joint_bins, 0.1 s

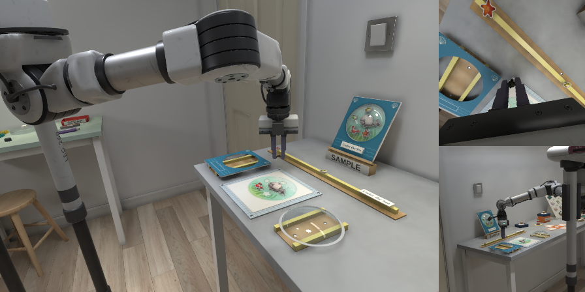R joints 19 99 -105 92 -82 75 -5, 744 228 51, 1 0 -100, 97 -26 1, 15. Torso joints 655. Base. Camera 564 -495 357, 0 94 -34, 100 -3 -8

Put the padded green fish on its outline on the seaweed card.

141 130 127 144 125 125 124 28 128 128 128 128
